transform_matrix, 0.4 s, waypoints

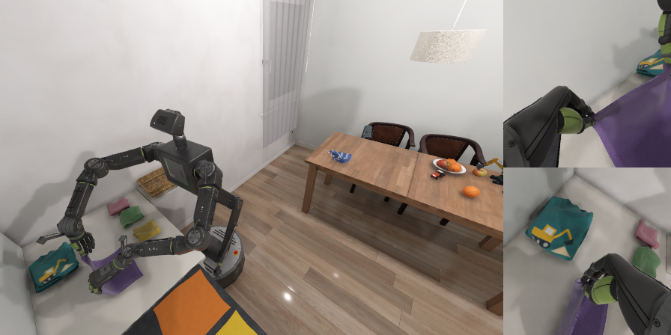R 613 -185 892, 22 33 -92, -16 -92 -37, 0, tips 15 46 121, 22 59 125, 3 57 124, -12 54 122, -28 56 110. L 635 40 891, 36 -27 -89, -87 23 -42, 0, tips 17 -40 126, 22 -53 126, 3 -47 126, -13 -47 122, -28 -49 109. Base. Camera 559 836 1774, -67 -47 -58, -55 83 -4
right matrix: 0.963 -0.159 0.218 0.613 -0.227 -0.915 0.333 -0.185 0.146 -0.370 -0.917 0.892; gripper: 0.000; thumb: 0.015 0.046 0.121; index: 0.022 0.059 0.125; middle: 0.003 0.057 0.124; ring: -0.012 0.054 0.122; little: -0.028 0.056 0.110
left matrix: -0.321 -0.875 0.363 0.635 -0.935 0.233 -0.266 0.040 0.148 -0.425 -0.893 0.891; gripper: 0.000; thumb: 0.017 -0.040 0.126; index: 0.022 -0.053 0.126; middle: 0.003 -0.047 0.126; ring: -0.013 -0.047 0.122; little: -0.028 -0.049 0.109
base: 0.000 0.000 0.000

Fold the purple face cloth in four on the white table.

right matrix: 0.963 -0.158 0.218 0.582 -0.226 -0.916 0.333 -0.182 0.147 -0.370 -0.917 0.880; thumb: 0.017 0.057 0.117; index: 0.021 0.048 0.121; middle: 0.004 0.053 0.122
left matrix: -0.326 -0.861 0.390 0.602 -0.934 0.229 -0.275 0.043 0.147 -0.454 -0.879 0.878; thumb: 0.018 -0.066 0.115; index: 0.020 -0.039 0.121; middle: 0.005 -0.041 0.122; little: -0.027 -0.049 0.109
